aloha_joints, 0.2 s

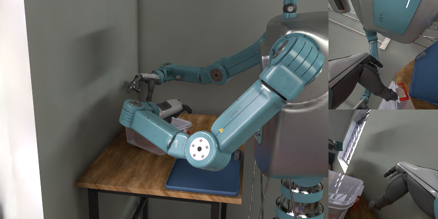R joints 55 29 9 36 93 -87 -70, 612 -331 141, 16 71 -69, 63 46 62, 59, tips 15 -4 125, 15 98 125, 6 44 74. L joints 45 8 -37 77 106 -89 -99, 402 -59 142, -16 -71 -69, 63 46 -62, 60, tips 15 4 124, 15 -98 125, 6 -44 75. Torso joints 264. Base. Camera 192 1244 598, 19 -94 -30, -98 -20 1
[0.789, 0.138, -0.642, 1.352, 1.852, -1.554, -1.736, 0.62, 0.015, 0.004, 0.124, 0.015, -0.098, 0.125, 0.006, -0.044, 0.075, 0.959, 0.502, 0.152, 0.622, 1.621, -1.510, -1.229, 0.62, 0.015, -0.004, 0.125, 0.015, 0.098, 0.125, 0.006, 0.044, 0.074, 0.264, 0.000, 0.000, 0.000]

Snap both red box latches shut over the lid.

[0.773, 0.116, -0.588, 1.401, 1.807, -1.587, -1.687, 0.62, 0.015, 0.004, 0.124, 0.015, -0.098, 0.125, 0.006, -0.043, 0.074, 0.924, 0.487, 0.220, 0.738, 1.580, -1.531, -1.156, 0.62, 0.015, -0.004, 0.124, 0.015, 0.098, 0.125, 0.006, 0.044, 0.074, 0.251, 0.000, 0.000, 0.000]
